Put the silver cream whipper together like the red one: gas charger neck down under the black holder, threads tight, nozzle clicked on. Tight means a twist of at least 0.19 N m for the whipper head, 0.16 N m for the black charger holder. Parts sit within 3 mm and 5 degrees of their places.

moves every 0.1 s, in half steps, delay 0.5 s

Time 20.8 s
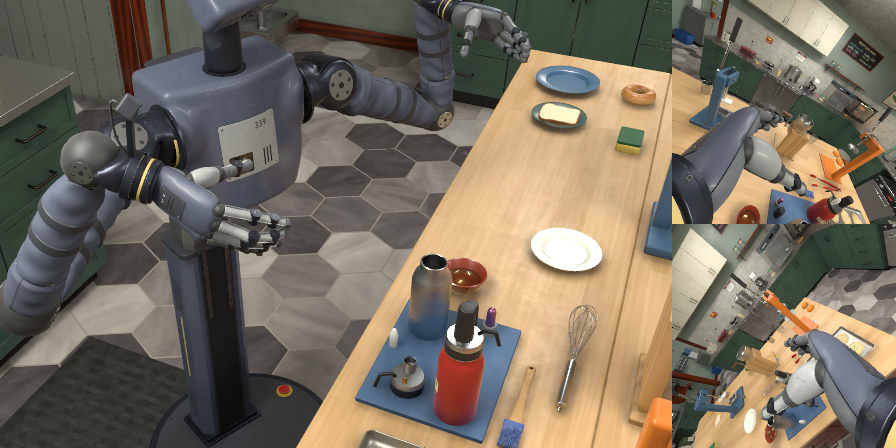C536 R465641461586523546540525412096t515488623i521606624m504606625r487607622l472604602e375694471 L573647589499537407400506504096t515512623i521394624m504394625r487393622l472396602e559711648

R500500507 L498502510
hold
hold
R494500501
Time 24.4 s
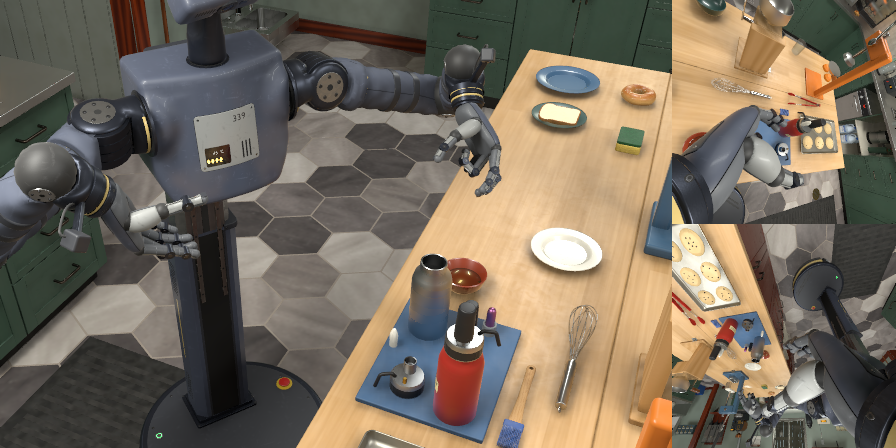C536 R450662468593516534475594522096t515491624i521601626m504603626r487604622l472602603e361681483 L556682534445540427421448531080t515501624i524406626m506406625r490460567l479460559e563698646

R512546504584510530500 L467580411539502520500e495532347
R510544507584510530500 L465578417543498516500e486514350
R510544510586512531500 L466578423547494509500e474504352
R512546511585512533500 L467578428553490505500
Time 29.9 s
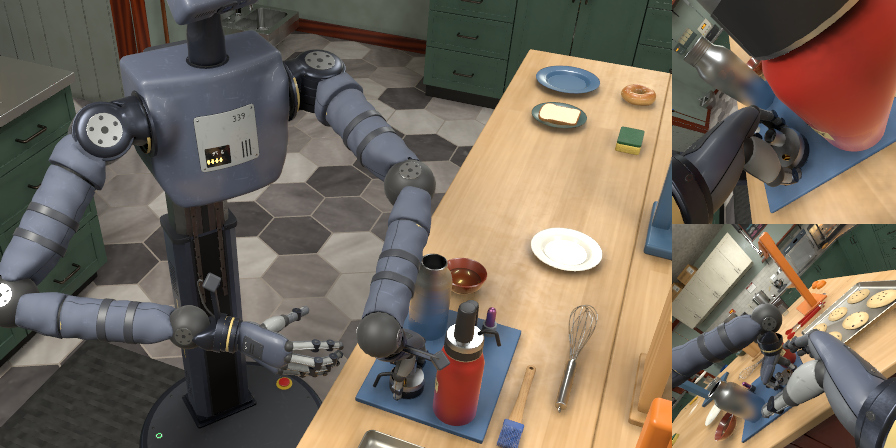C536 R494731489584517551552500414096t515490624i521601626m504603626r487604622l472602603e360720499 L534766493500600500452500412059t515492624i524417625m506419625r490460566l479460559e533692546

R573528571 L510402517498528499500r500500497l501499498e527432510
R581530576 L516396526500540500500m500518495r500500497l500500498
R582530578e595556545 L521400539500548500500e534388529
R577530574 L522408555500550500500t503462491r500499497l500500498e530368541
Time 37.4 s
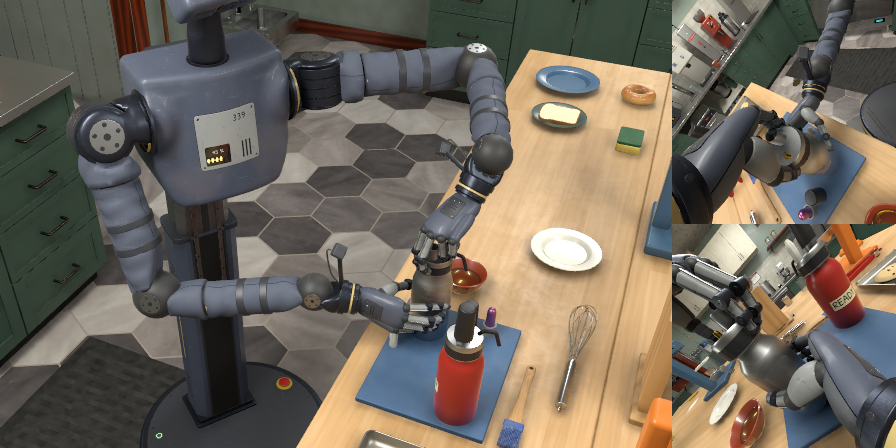C536 R546748530584518551551499414071t515507625i521593627m504592625r488591621l472592608e412750536 L548725529500600499589501546055t515489624i524418625m506420625r490457556l478458551e573670619

L496504502501608498500e471492399
L497504505501608498500e469480412
L497504505500608497500e466460423
L497504505500608497500e468458438
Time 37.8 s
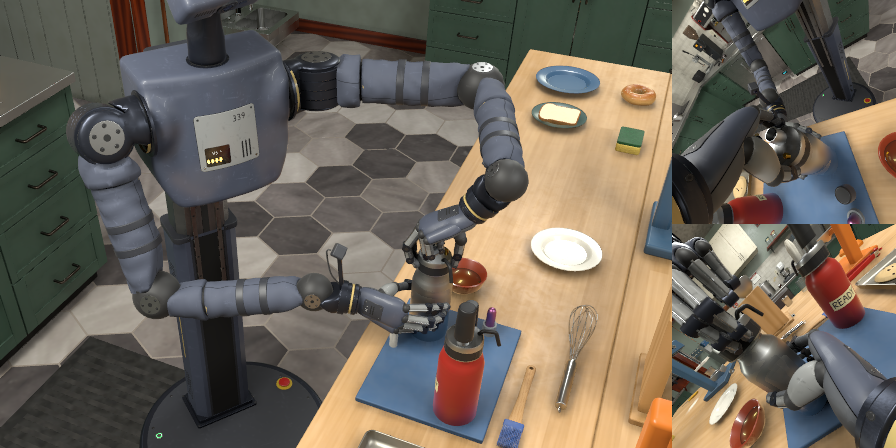C536 R546748530584517551552499414071t515507625i521593627m504592625r488591621l472592608e412751536 L547725529499600499594501467055t515489624i523418625m506420625r490457556l478458551e571669598

L498506506501602498500t501474495i499514498m500513497e470458452
L499504504501580498500t500492500i500504500m500504500
L498504503501556498500t500501500i500499500m500499500e486488478
L498504503498528499500t500502500i500497500m500497500
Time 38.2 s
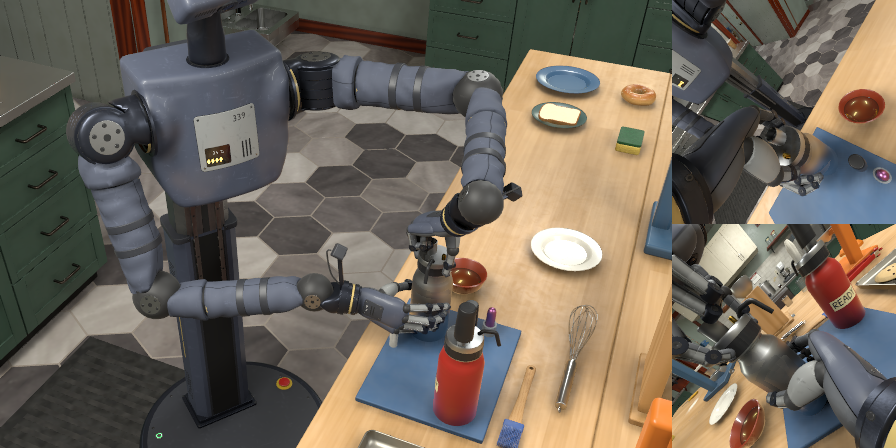C536 R546748530584517551552499414071t515507625i521593627m504592625r488591621l472592608e412750536 L547725530498600500549501413055t515489624i523418625m506420625r490457556l478458551e567666586

Lt500502500i500496500m500496500
L499504502500502500500t500504500i500496500m500496500
Lt500509500i500490500m500490500r500501502l500500503
L496500502t500507500i500494500r500502506l500501504
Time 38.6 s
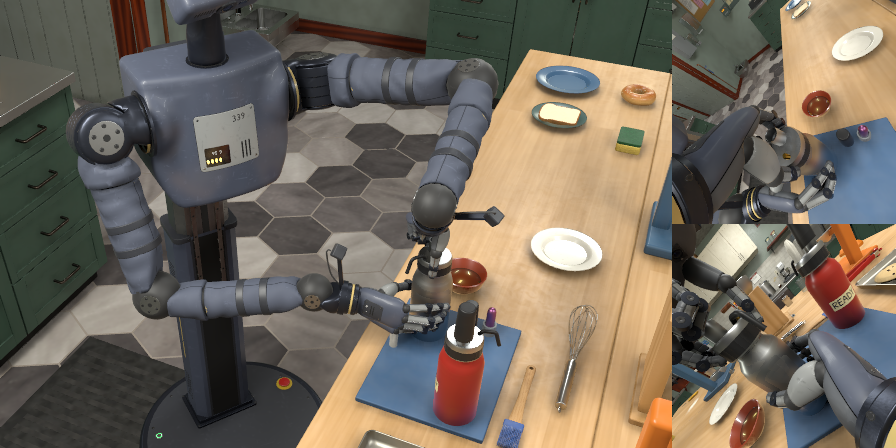C536 R546748530584517551552499414071t515507625i521593627m504592625r488591621l472592608e412751536 L547725531500600501480501402058t515491624i524418625m506420625r490457556l478458551e562656578

Lt500503500m501494500r500502504l501502506
Lr500502506l501501503
Lr500501505l500500502
L494500501t500499500l500500502
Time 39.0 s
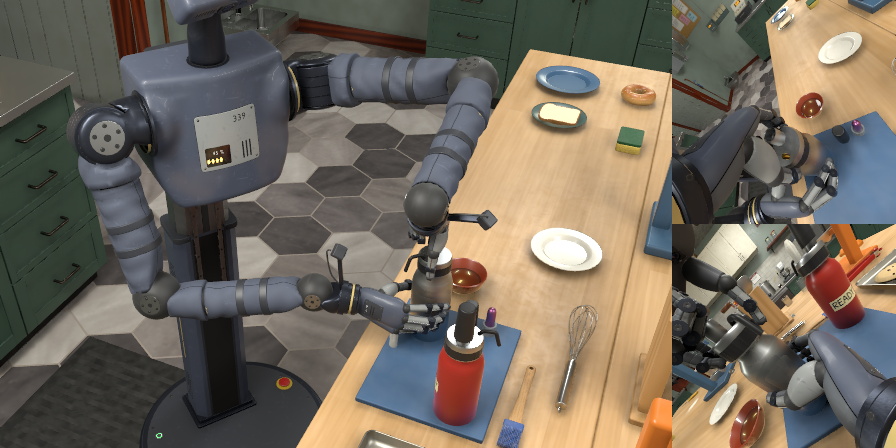C536 R546748530584517551552500414071t515507625i521593627m504592625r488591621l472592608e412751536 L547726530500600501476501403069t515496624i524412625m506414625r490457556l478458552e562656579

hold
Lr500500501
Lr500500501
Ll501501501
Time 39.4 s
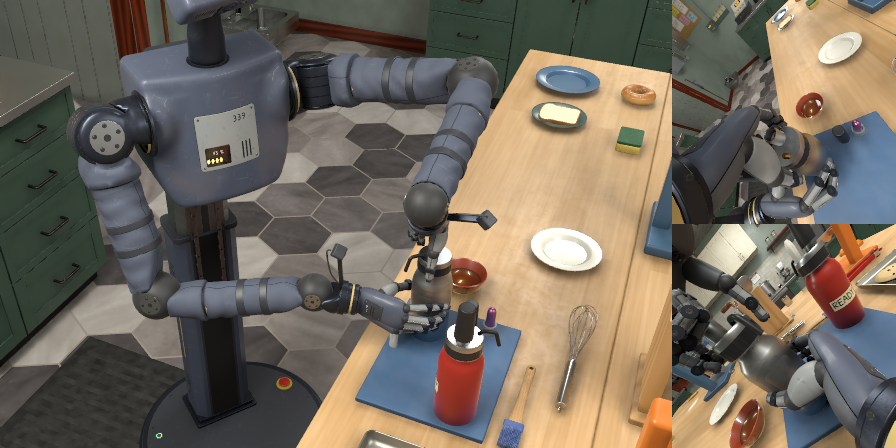C536 R546748530584517551552499414071t515507625i521593627m504592625r488591621l472592608e412751536 L547726530500600501476501403076t515499624i524408625m506408625r490460562l478460557e562656578

L498490503
L498472503
Rt501534494i499490501r500493501 L498460503500486500500
L496458502500468500500
L499472502500442500500e494496491
L499490502500418500500e500504497
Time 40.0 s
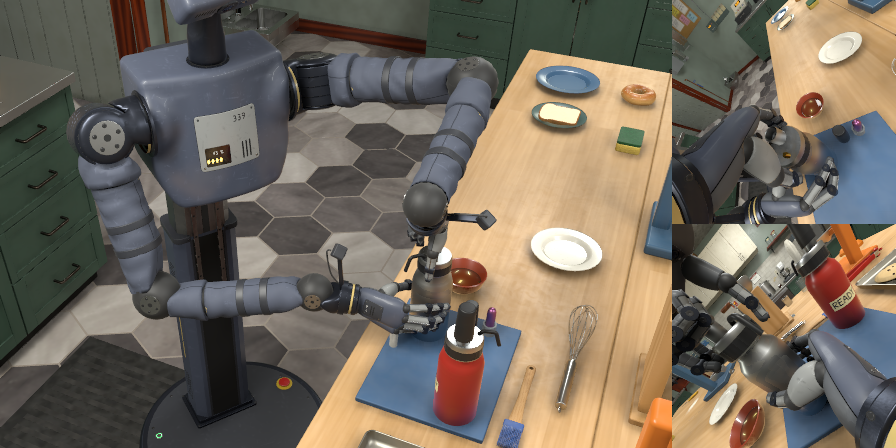C536 R546748530584517551552499414071t515507625i521593627m504592625r488591621l472592608e412751536 L547725530500600501476501403076t515499624i524408625m507408625r490460566l479461559e562656579

L499498502500404497500e507514505
L499500502501398498500
L500500503500396500500e515516530
L499500504498396499500
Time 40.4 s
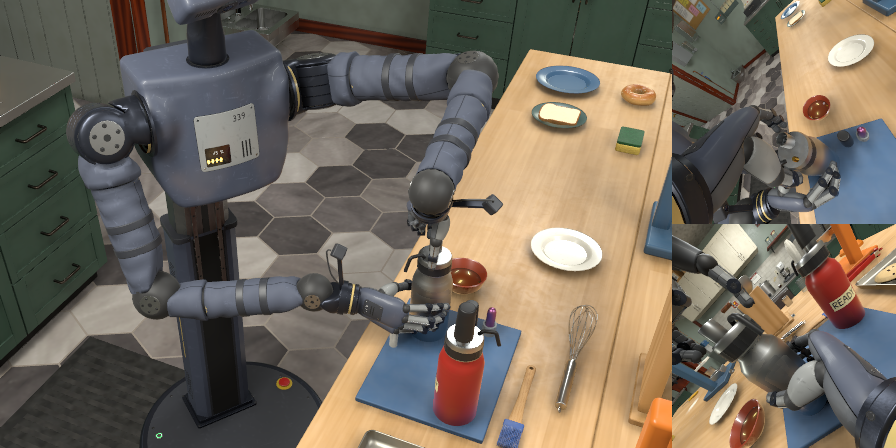C536 R546748530584517551552499414070t515507625i521594627m504592625r488592622l472592608e412751536 L546717530500600501493501400076t515499624i524408625m507408625r490460566l479461559e562653580

L498500503498396499500e518510554
L498500503498396499500
L499500504498396499500e514506571
L498500503498396499500
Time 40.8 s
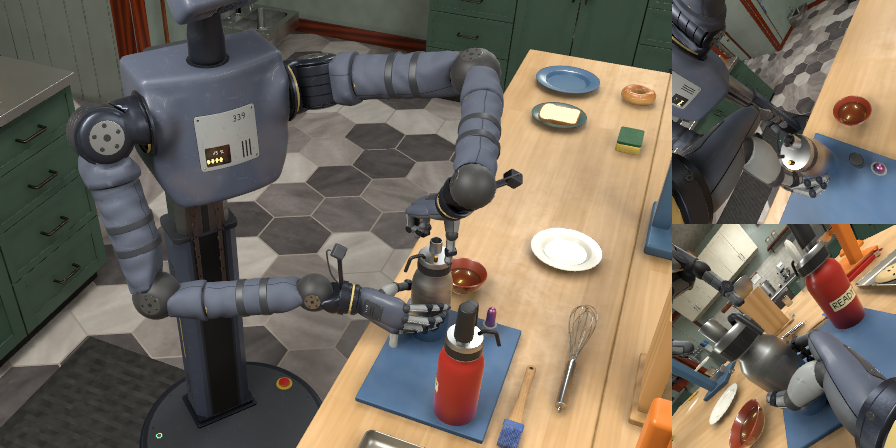C536 R546748530584518551552499414070t515508625i520594627m504592625r488592622l472592608e412750536 L547716530500600501554501416076t515499624i524408625m507408625r490460566l479461559e565655585

L498500503500394500500
L498500503500394500500
L498500503498402499500
L498498503498412499500
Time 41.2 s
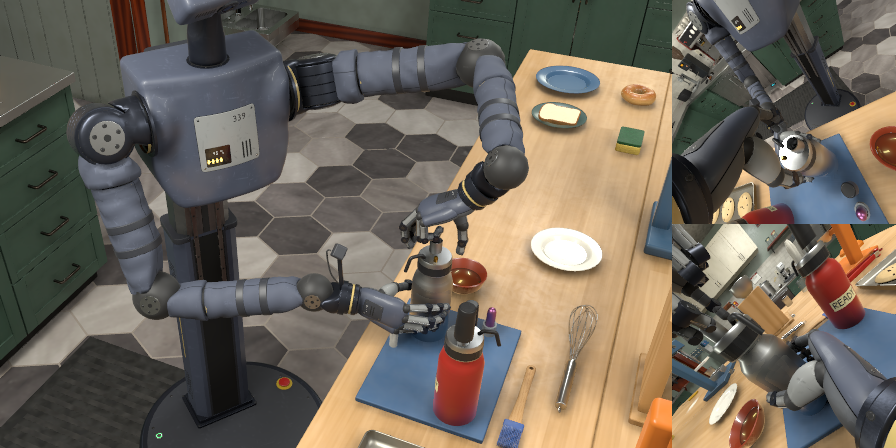C536 R546748530584518551552499414070t515508625i520594627m504592625r488592622l472592608e412750535 L547716530500600501600500491076t515499624i524408625m507408625r490460566l479461559e571656606

L496498502500420500500
L496500502500424500500
L496500502500426500500e500500500
L496500502500426500500e504506488
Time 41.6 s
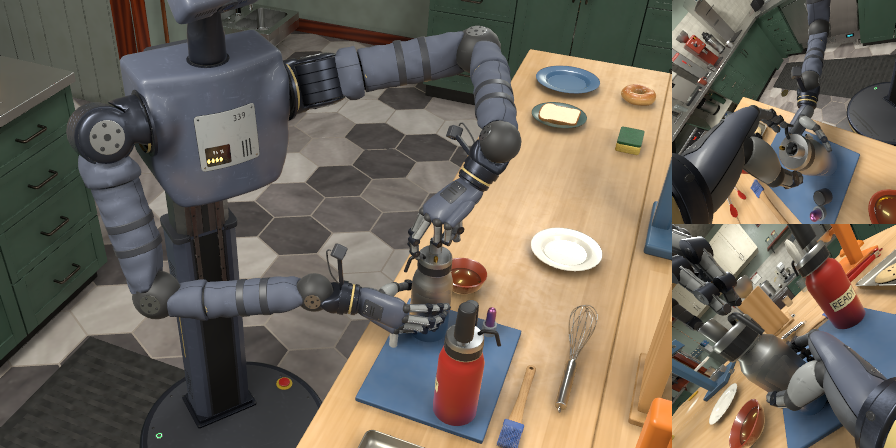C536 R546748530584518551552499414070t515508625i521594627m504593625r488592622l472592608e412750535 L548716530500600501576499565076t515499624i524408625m507408625r490460566l479461559e571659626

L496502502500424500500e508512474
Rt501533495r500494500 L497500500500420500500e513512458
L497500500500414500500
L497502500500406500500
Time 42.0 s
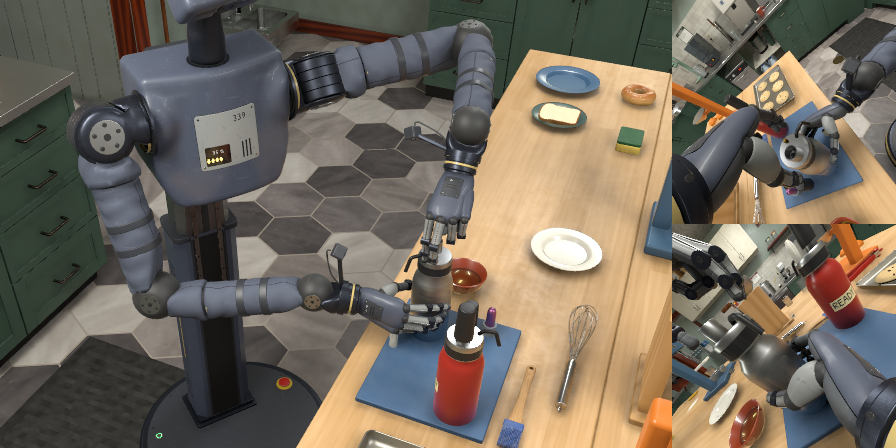C536 R546748530584518551552499414070t515508625i521594627m504593625r488592622l472592608e412750535 L548716530500600500524500597076t515499624i524408625m507408625r490460566l479461559e569661634

L498514499498414499500t500495500i500505500m500505500
L498534499500434497500
L497544500501458498500t500495500i500505500m500505500
L498538503502482501500t500495500i500505500m500505500
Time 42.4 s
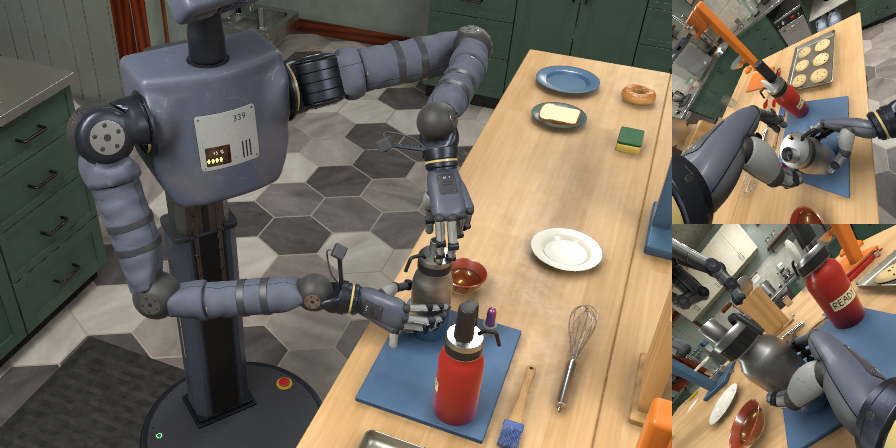C536 R546748530584518551552499414070t515508625i520594627m504593625r487592622l472592608e412750536 L548716530499600500466499594076t515499624i524408625m507408625r490460566l479461559e571663629

L498524503t500495500i500505500m500505500
L498510503t500495500i500505500m500505500
Lt500501500i501500500m500505500
Lt500494500i500503500m500503499
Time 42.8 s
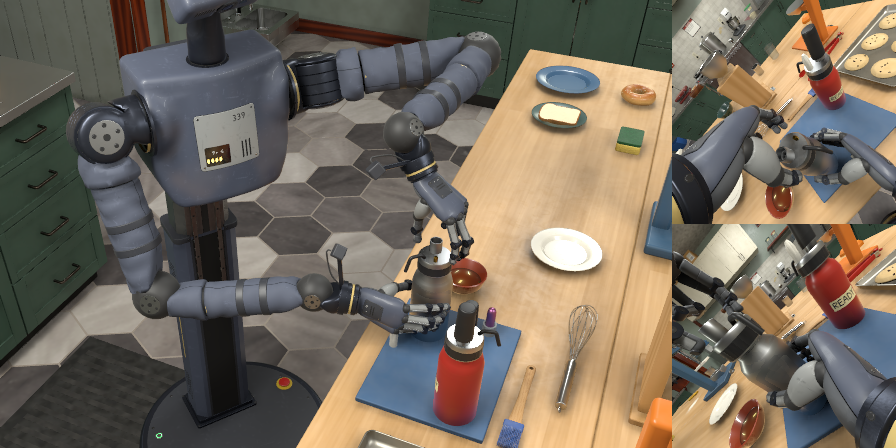C536 R546748530584517551552499414070t515508625i520594627m504593625r487592622l472592608e412750536 L548720530500600499421501561068t515495624i524413625m506412625r490460566l479461559e572661614

Lt501480498i499510499m500509498r500499498l500500498
L496504502500508500500t502466494i498517498m499515496r500500497
L496504502500524500500t503463492i498518498m499517496r500500497l501500497
L499502502500550500500t503462491i498520497m500518496r500500497
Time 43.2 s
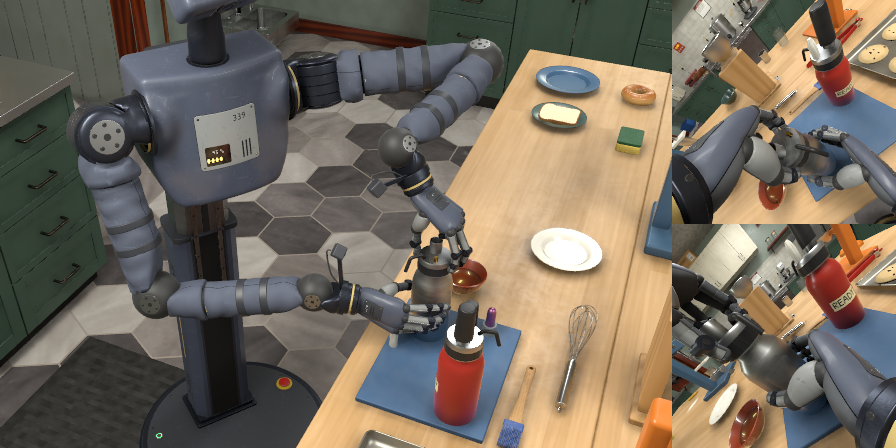C536 R546748530584518551552499414070t515508625i520594627m504593625r487592622l472592608e412750535 L548724530500600500418500557060t515491624i524416625m506417625r490460566l479461559e572662613

L499502502500578500500r500500497l501499498e496512558
L498502503500590500500l501499498
L498504503500586500500r500500497l500500498
L499504502500582500500t502463491l500500498
